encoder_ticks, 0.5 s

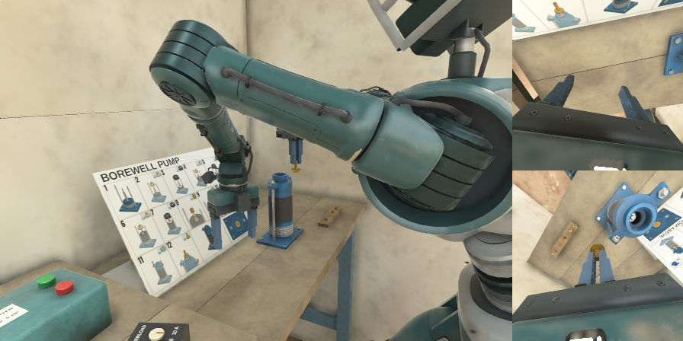R joints 104 52 -90 107 -79 99 88, 435 -235 226, 0 -2 -100, 55 83 -2, 8. L joints 116 22 -128 103 -70 59 45, 439 94 100, 1 0 -100, -39 -92 0, 82. Torso joints 320. Base. Camera 37 639 410, 52 -83 -22, -85 -52 -3
3236,2643,1024,3260,1147,3177,3054,8,3372,2295,589,3222,1255,2719,2558,82,320,0,0,2048

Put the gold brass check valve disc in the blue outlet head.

3260,2482,1028,3204,1181,3168,3161,0,3373,2296,589,3222,1255,2719,2559,82,320,0,0,2048
